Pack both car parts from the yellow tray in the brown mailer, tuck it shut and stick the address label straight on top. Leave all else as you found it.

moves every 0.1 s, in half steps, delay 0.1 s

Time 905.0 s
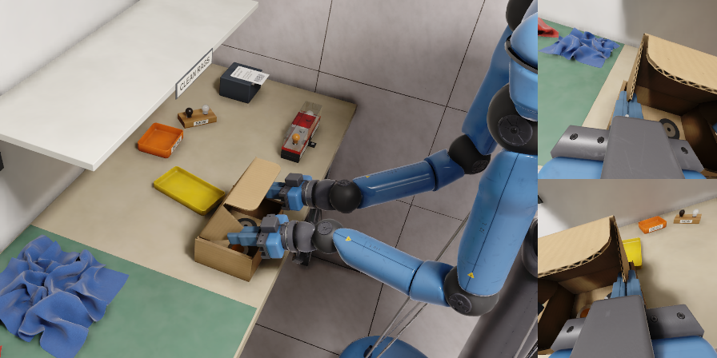C539 R518740531415532541545505589006e642697528 L502741488409533526526495596005e612697423

R506514508514482507500 L501506490495518514500
R507510510514480501513 L499506490493518510500
R504508506508488500500
L500504498498502500500
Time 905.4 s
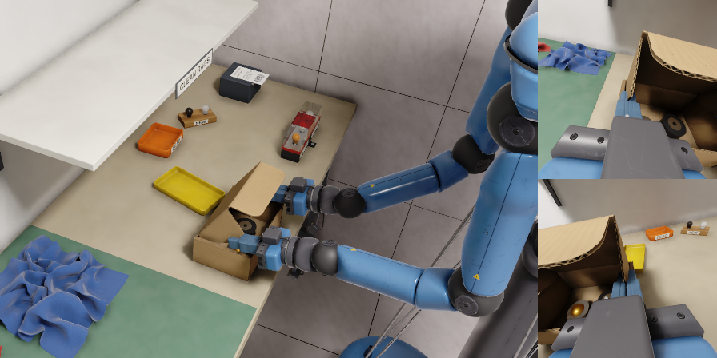C539 R520742532409522534534499594006e645697529 L502742487410522536538501593002e614697422

hold
hold
L500496500500500500500
hold
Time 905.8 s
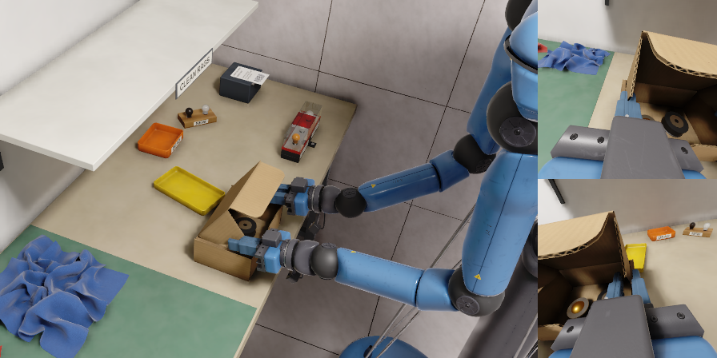C539 R520743532408522532533498594019e645697529 L502743486410523538539502592002e615697422

hold
R520496493 L500498500
R541490487502500498500
R549486487510500493500
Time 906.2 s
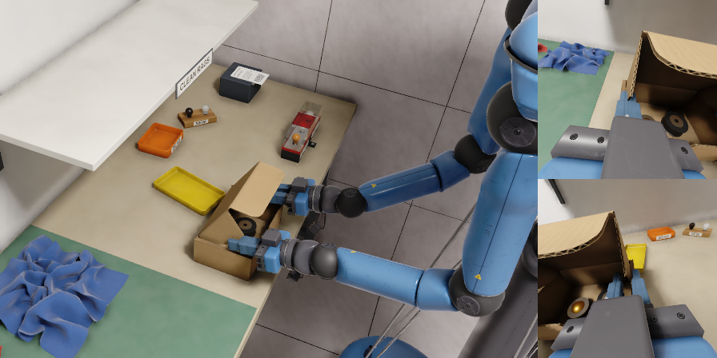C539 R520743532408522533533498594019e647697529 L502743486410523538539502592002e615696422

R547484489517498487500
R536482494523494479500
R522478499526494474540
R516474499524492472540
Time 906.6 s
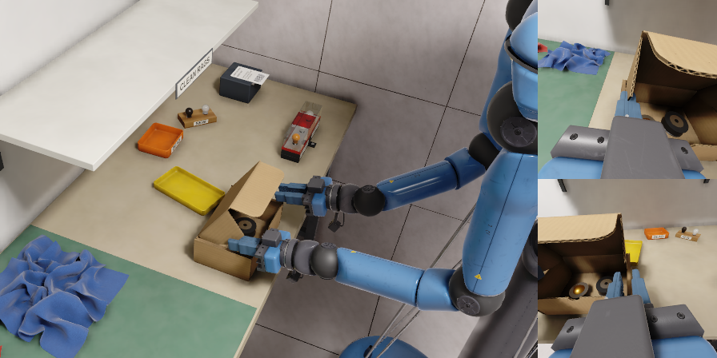C539 R531739530410528534530484594019e656697532 L502743486410523537539502592002e615697422

R514472497522490471540
R514468495520488469540
R514466493520486467540
R509462489518482465527
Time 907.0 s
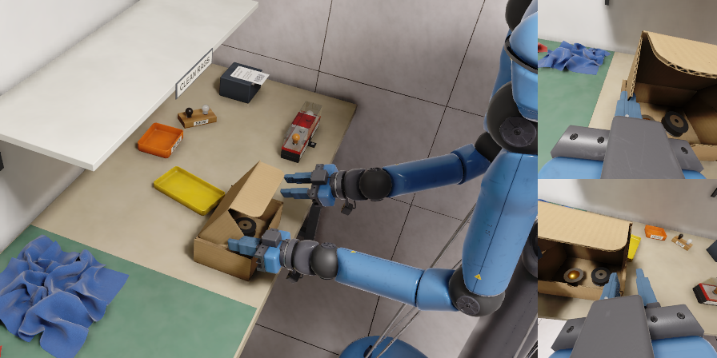C539 R534733529415542533517463591039e659696533 L502743486410523538539502592002e615696422

R505460488516478463500
R503460486516474461500
R499462484516472461500
R493462482514470461500
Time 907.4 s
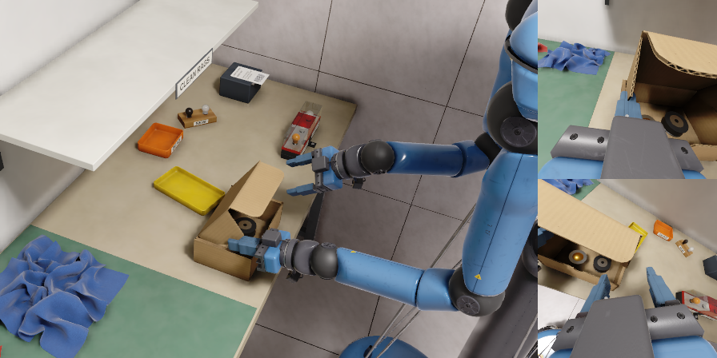C539 R536725526425560526491451587066e657697532 L502743486410523538539502592002e615697422

R489464481512468461500
R481466481512468463500
R475470480512468463500
R467474480510466463500
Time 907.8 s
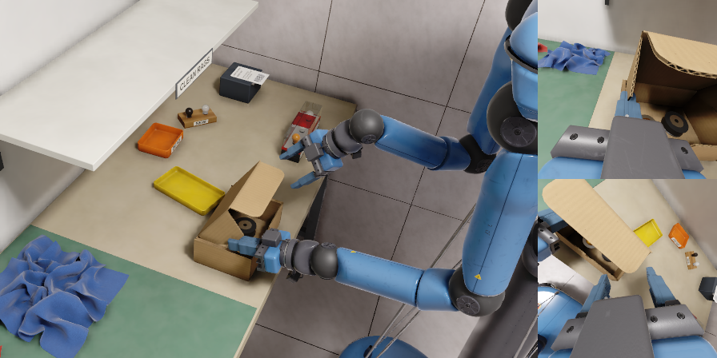C539 R534718523438576518461450577066e643697528 L502743486410523538539502592002e615697422

R459478479510466463500
R450484477510466465500
R446490475508466465500
R451502479508466465500
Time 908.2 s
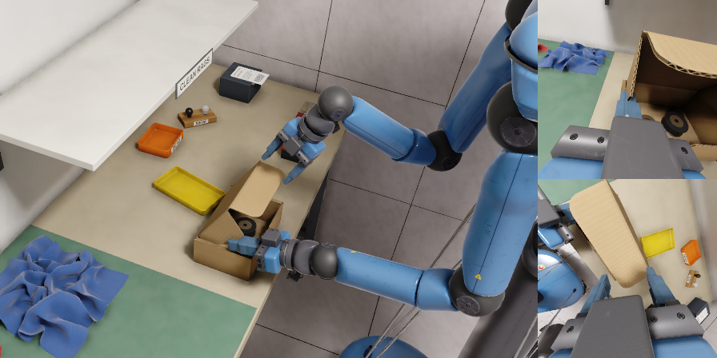C539 R525712517460591510427461557066e619693524 L502743486410523538539502592002e615696422

R457516483508468467500
R473528492505480478500
R490534499501492490500
R498536502
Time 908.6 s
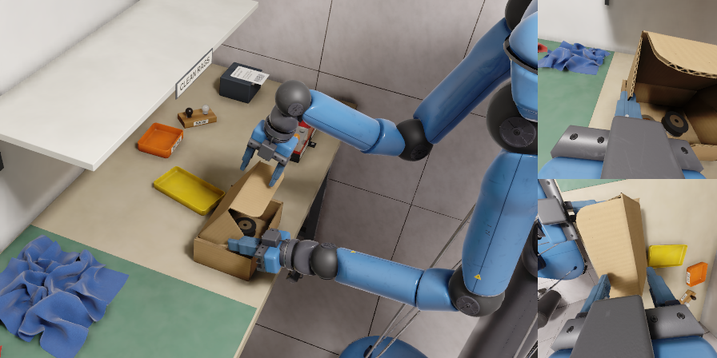C539 R515715514480598508410478537066e601685522 L502743486410523538539502592002e615696422

R496536502
R490536505500500500500
R482534507
R481532509
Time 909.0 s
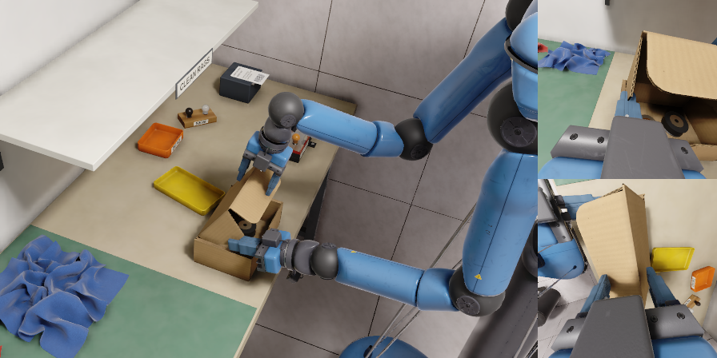C539 R514723514481598508409480537066e601686522 L502743486410523537539502592002e615697422

R484528507500500502478
R492516504
hold
R498500500
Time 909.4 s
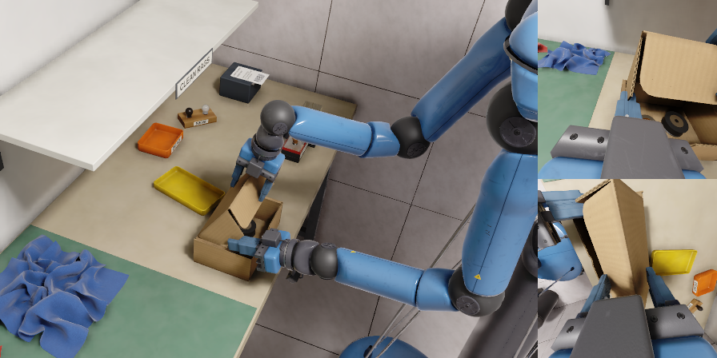C539 R511728516481598508409479537065e600685522 L502743486410523538539502592002e615697422

hold
hold
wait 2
L500498500500500502517
hold
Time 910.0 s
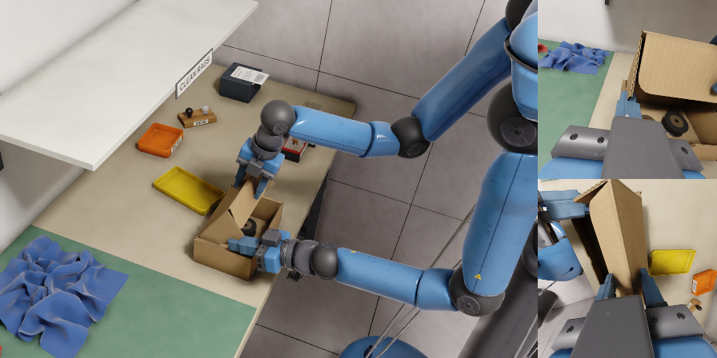C539 R511728516480598508409479536044e600685522 L502743486410523538539502592002e615696422

hold
hold
hold
hold
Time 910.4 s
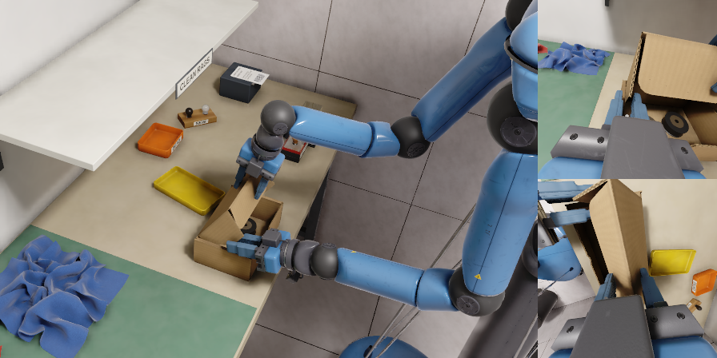C539 R511728516480598508409479536044e600685522 L502743486410522538539502592019e615696422

L510496495
L527492488
L539490482500500498500
L543490479
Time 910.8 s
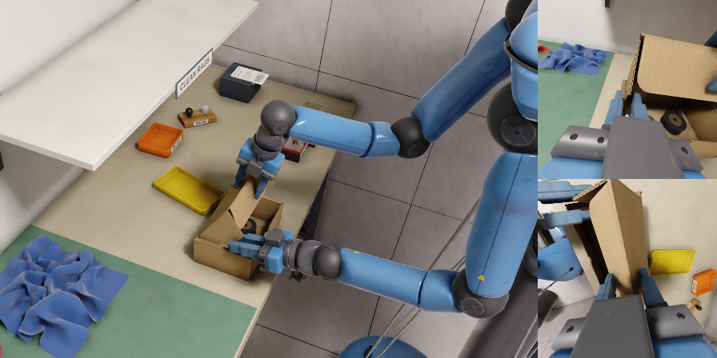C539 R511728516480598508409479536044e600685522 L505742485410522538539502592019e617696421

R504504498500500502500 L533492480498498496500
R508508496505500510500 L515496483496496492500
R514516493509500519500 L503498486495498488500
R519526491512500531500 L499498486495498488500
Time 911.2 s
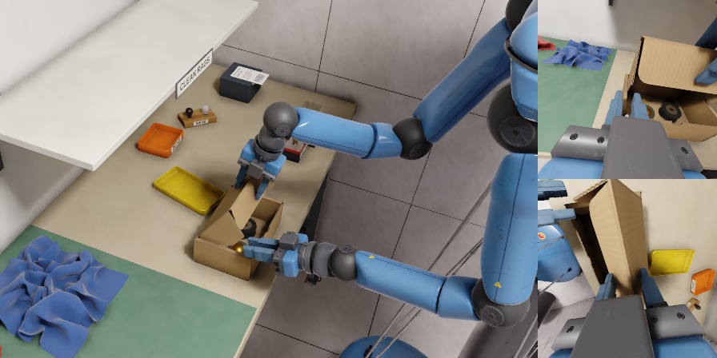C539 R511729516479597509410477536044e603686522 L511741481410525536538502593019e623694415

R523534491514500539500 L497496486495498488500
R524538493515500541500 L497498484495498486500
R520540493517500543500 L495496482493496484500
R516540495517500541500 L493496480491496483500
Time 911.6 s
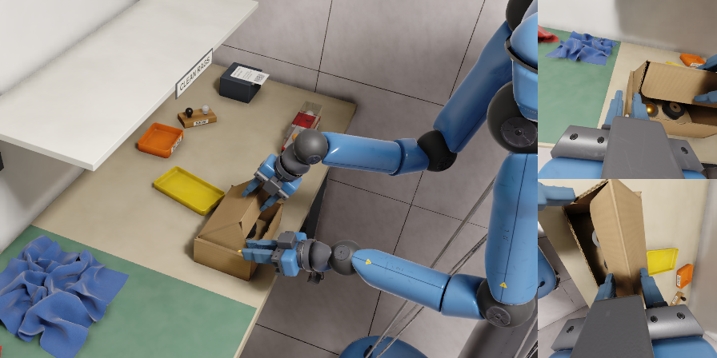C539 R516735514452586519420448532044e620693522 L511740478413536533536502593019e625694415

R514532495 L486494471491496479500
R512520497496498492500 L481490459490494473500
R510510499488498471500 L473486448488496465500
R508504500486500461500 L464484438488502461500
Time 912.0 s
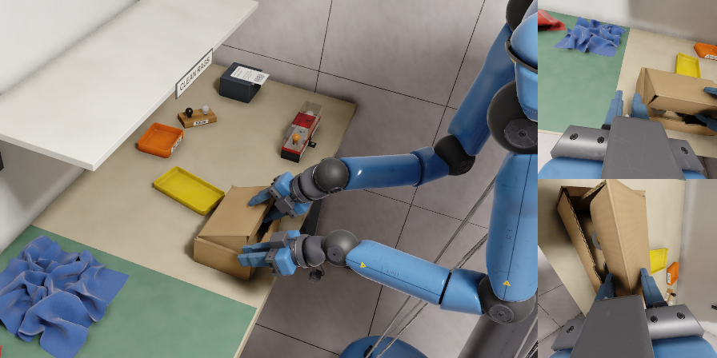C539 R518741513438575525431434528045e630696524 L509739472418549528534502594019e626694418

R508502498483500459500 L464484440490508465500
R506502498483500457500 L473490454492510474500
R512504495485500459531 L484494471495508484500
R518504493488500465500 L493498486
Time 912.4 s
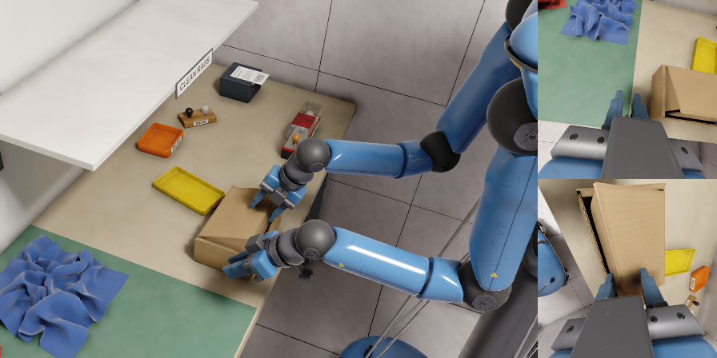C539 R520742512465593514414462534045e619693523 L502735459436572526538501593019e618696426

R524506493488500473500
R524508493493500480500 L502500500500500500500
R518512495497500488500
R510516495
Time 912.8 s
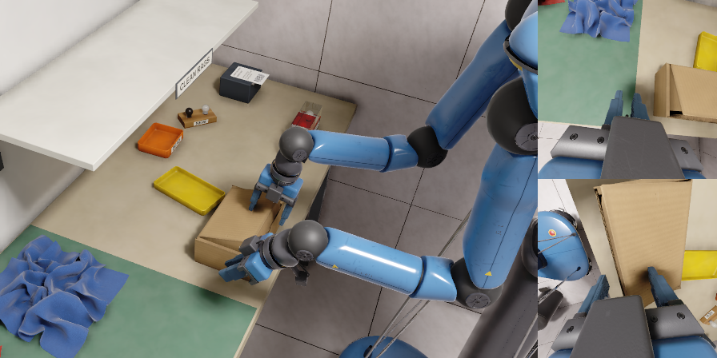C539 R525743511485599506408484536076e612691522 L501735457438574526539500592019e616697427

R508520498
R506520498
R504520500
R502520500
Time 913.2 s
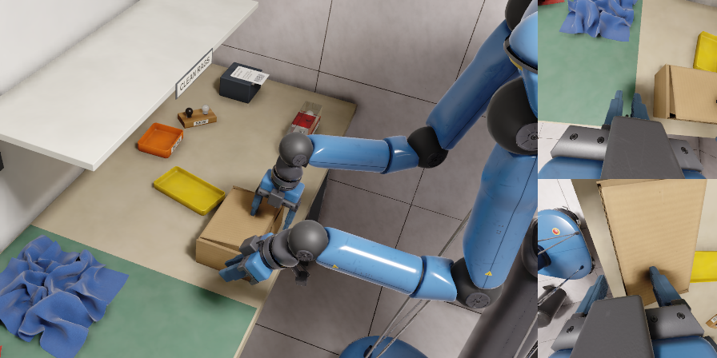C539 R526746510487599506408485536076e613691522 L501735457438574526539500592019e616697427

R502518500
R500514500
R500510500
R500506500
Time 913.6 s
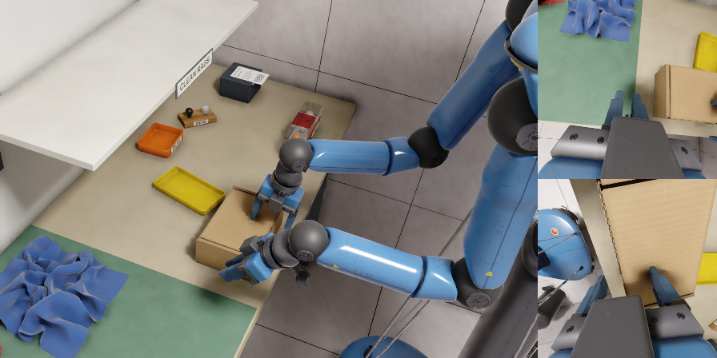C539 R526750510486599506408485536076e613691522 L501735457438574526539500592019e616697427

hold
hold
R500480500
R502458500
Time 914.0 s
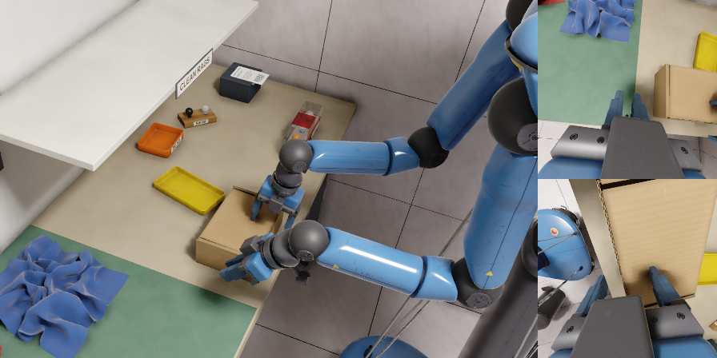C539 R526750510486599506408485536076e613691522 L501735457438574526539500592019e616697427

R500448500
R500452500
R500470500
R500490500
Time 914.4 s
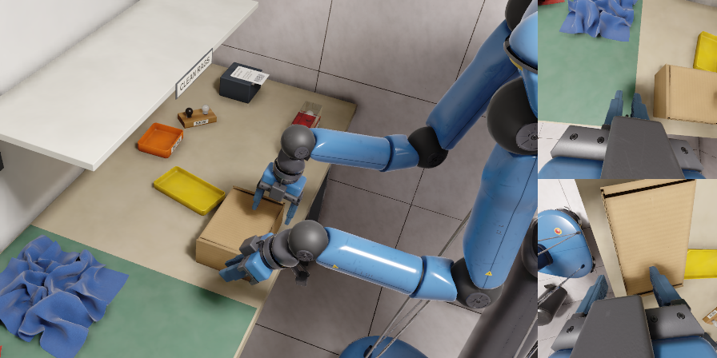C539 R526740510487599506408486536076e612691522 L501735457438574526539500592019e616697427

hold
hold
hold
B500499501
B500495508
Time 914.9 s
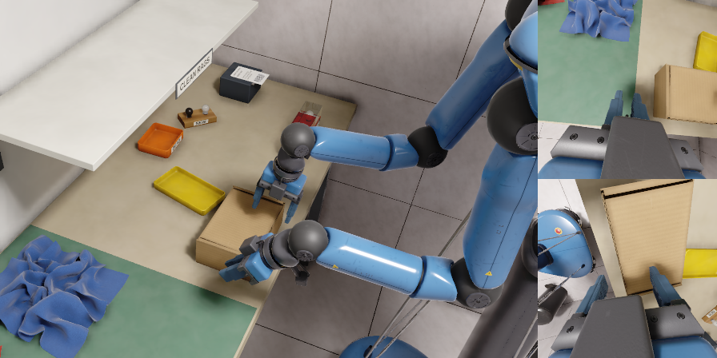C539 R526740510487599506408486536076e612691522 L501735457438574526539500592019e616697427

B499488521
B499479536
B499471548
B499465559
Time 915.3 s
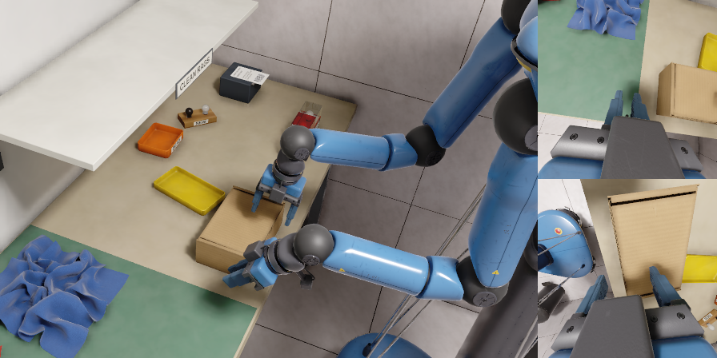C539 R526740507487599505406486530076e611691525 L504735452437574523534500594019e620697430

B499462566
B500460570
B500459570
B500461569
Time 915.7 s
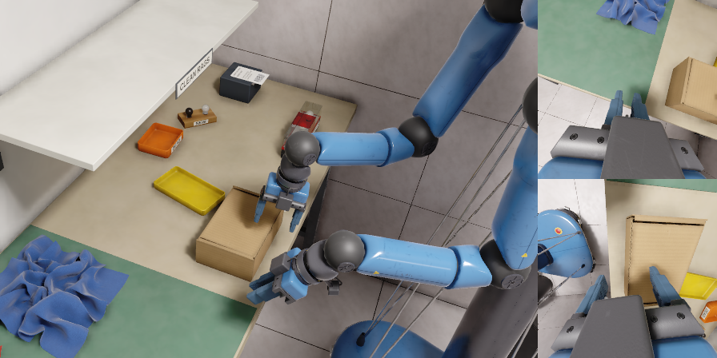C539 R528739499486599502402486511076e607691533 L517735442434574510515500599019e635697442

B499465562
B499470553
B499477541
B500485527
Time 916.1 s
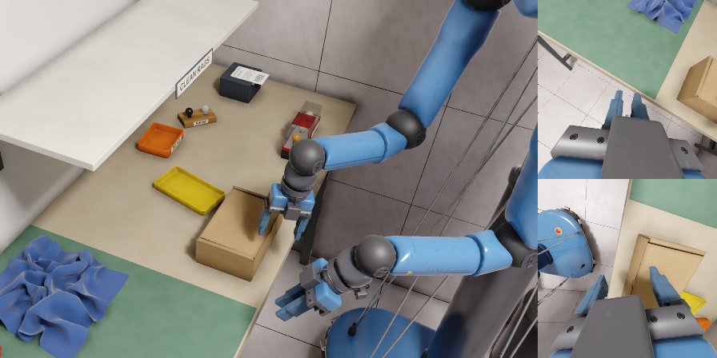C539 R530740492486599500401486494076e602691539 L529735433433574498498500600019e647697455

B500493513
hold
hold
hold
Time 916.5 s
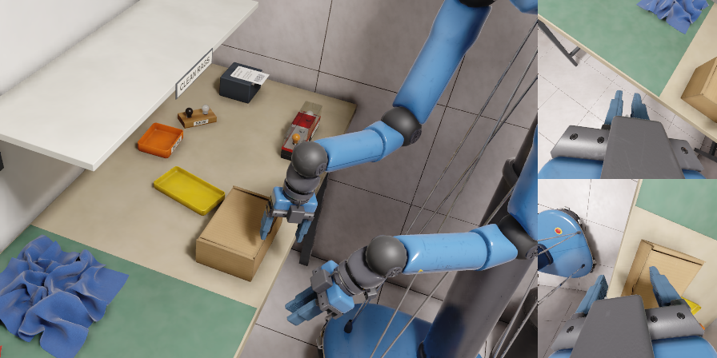C539 R531739490486599498402486487076e600691541 L534735431433574493490500600019e649697459

hold
hold
hold
hold
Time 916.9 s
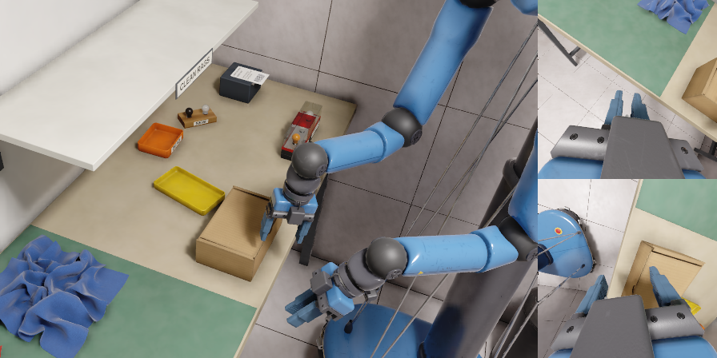C539 R531740489486599499402486487076e600691541 L534735430433574494491500600019e649697459

hold
hold
R501498522500502502460
R501496548500504506460
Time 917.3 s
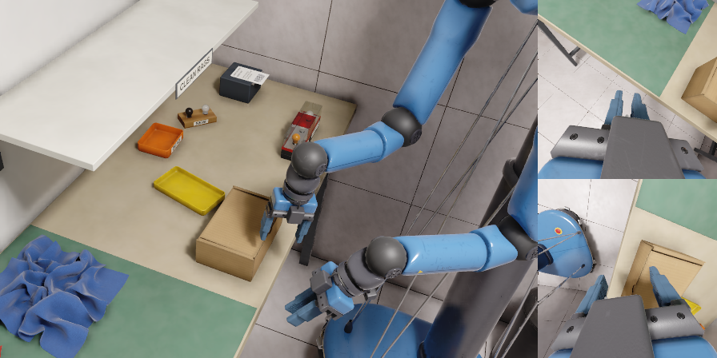C539 R531740489486599499402486487076e600691541 L534735430433574493491500600019e649697459

R501496578500506508460
R502496598503508510500
R501496608503510512463
R501496608503510512500
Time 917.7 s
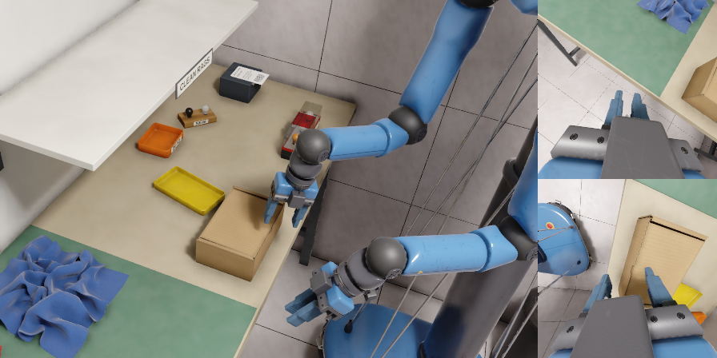C539 R531739505480598500402480492053e608694550 L534735430433574494491500600019e649697459

R501496606503508512500
R499494606503508512500
R501494608503508510500
R501494608503508510500
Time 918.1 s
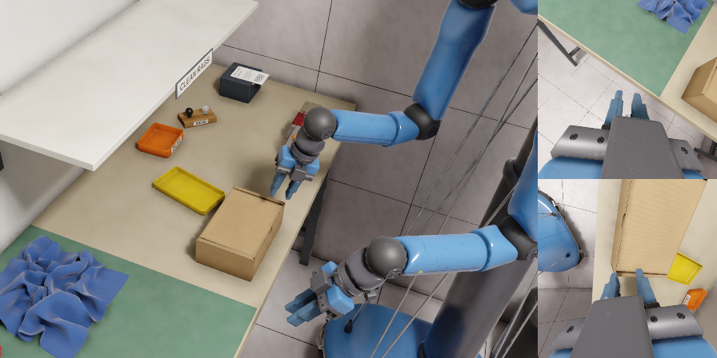C539 R531738528472596503404472498031e619697559 L534735430433574494491500600019e649697459

R501494608503506510500
R501494608503506510500
R503494608503506510500
R503492608502508508500
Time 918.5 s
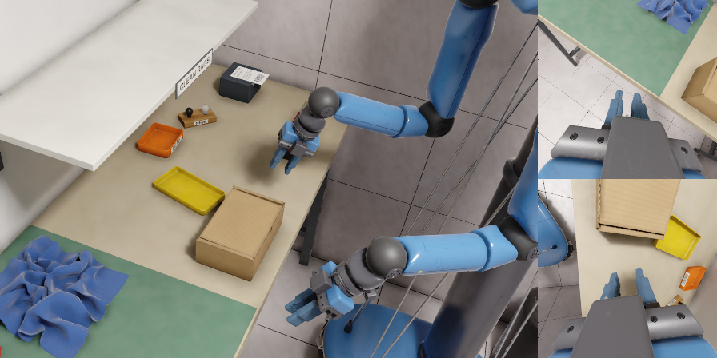C539 R532736552465594505406465502031e629697563 L534735430433574494491500600019e649697459

R501492608500508508500
R499494608501506510500
R501494608503506510500
R501494608503506510500
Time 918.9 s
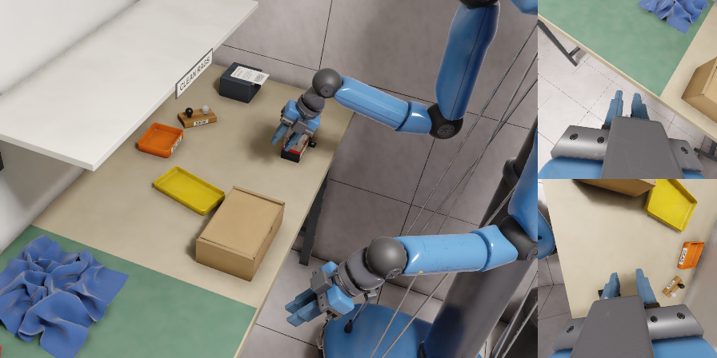C539 R532735576459591507409459507031e634697562 L534735430433574494491500600019e649697459

R501496608503506510500
R501496608502508508500
R499496608500508508500
R497498608501508510500
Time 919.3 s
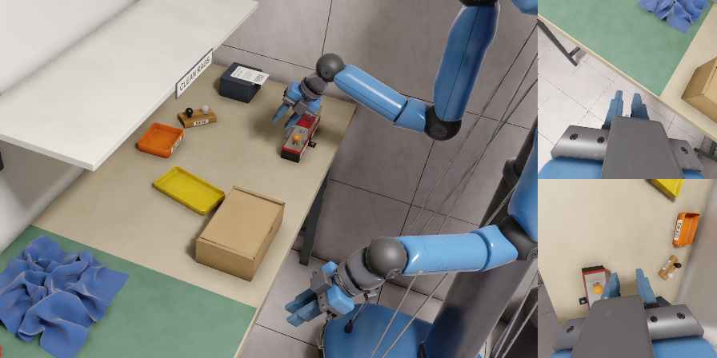C539 R533734600454588511413453511031e631697561 L534735430433574494491500600019e649697459

R499500610503508512500
R501500610503508510500
R501500610503508510500
R499502608503508512500
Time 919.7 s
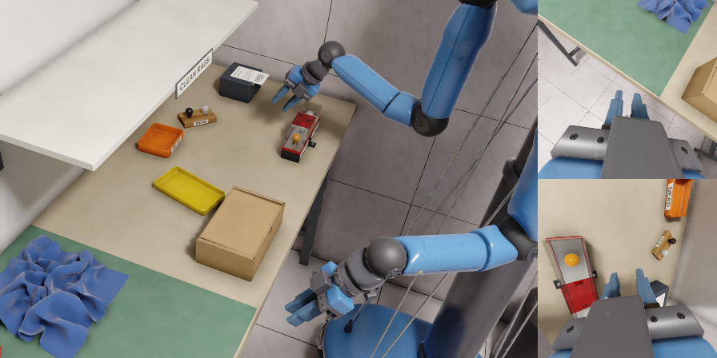C539 R533734624447584514417446515031e624697565 L534735430433574494491500600019e649697459

R499504608503510512500
R501502608501510512500
R501504608501510512500
R501504608503510512500
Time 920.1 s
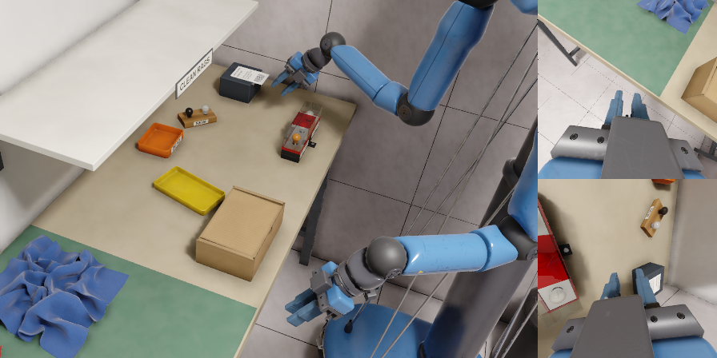C539 R533734648441579518424438520031e617696575 L534735430433574494491500600019e649697459

R501504606503510512500
R500504602503510512500
R501502580503508510500
R501502554500506506500
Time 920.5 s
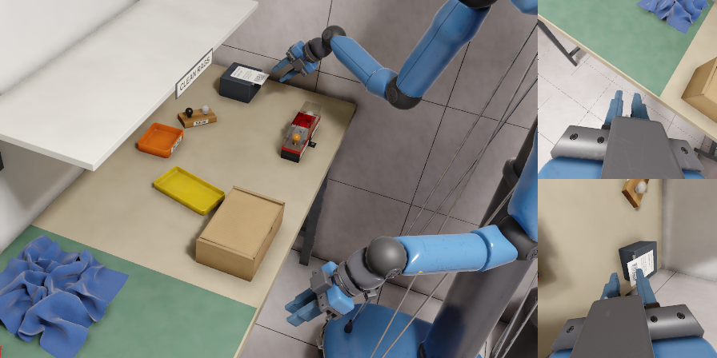C539 R533736671436573524431431524031e611692589 L534735430433574494491500600019e649697459

R502500526
hold
hold
hold
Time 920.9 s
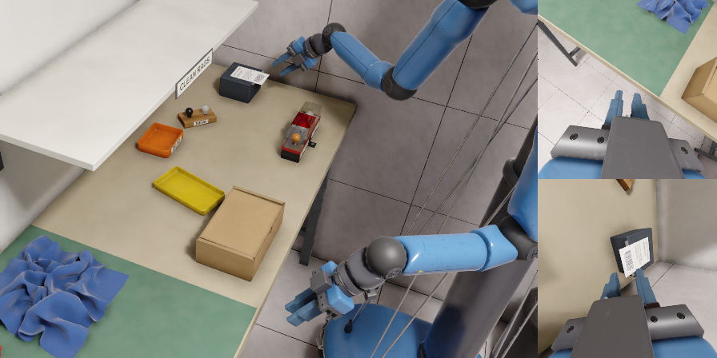C539 R534736679434571525434430526031e610690594 L534735430433574493491500600019e649697459

hold
hold
R488512507
R479522513
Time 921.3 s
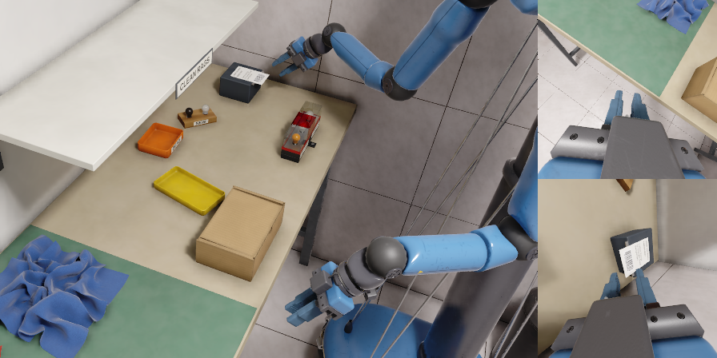C539 R533736679434571525434430526031e610690594 L534735430433574493491500600019e649697459

R471530518500498500500
R469536518
R471532516
R477526511
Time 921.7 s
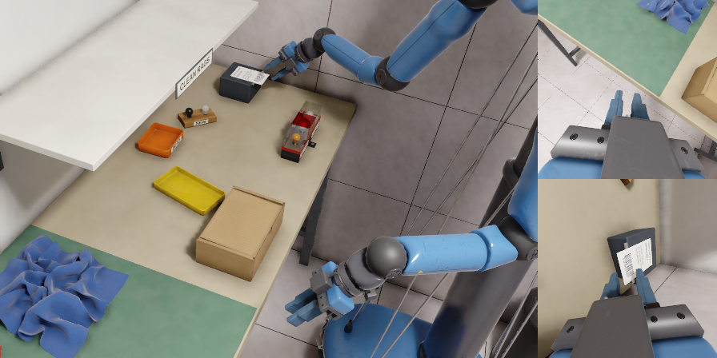C539 R527743683434571525434430525031e606687600 L534735430433574493491500600019e649697459

R478522507
R480520505
R482520505
R482516507
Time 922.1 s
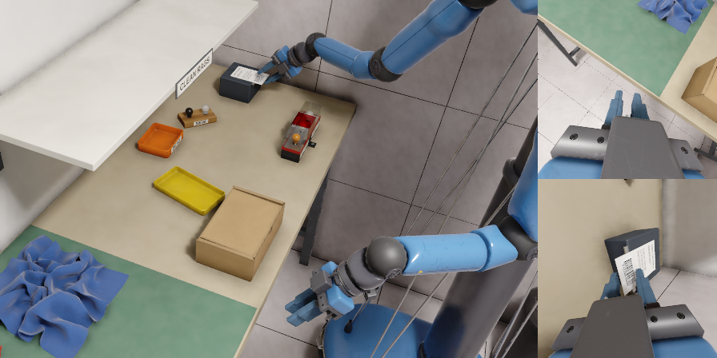C539 R522748685434571525434430525031e601683605 L534735430433574493491500600019e649697459

R490510505
hold
R502492500
R504482498
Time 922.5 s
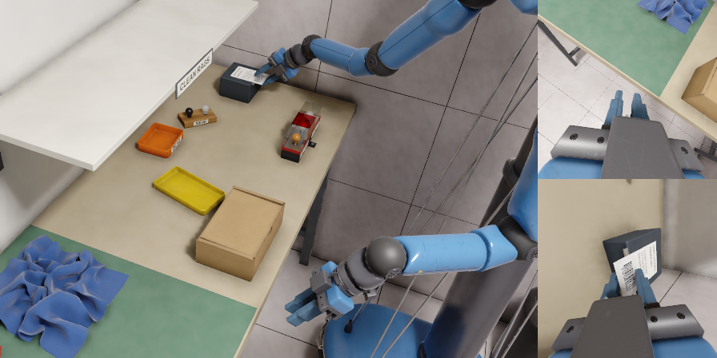C539 R520750685434571525434430525031e599681607 L534735430433574493491500600019e649697459

R506480498
R504484498
R500488500
R500496500
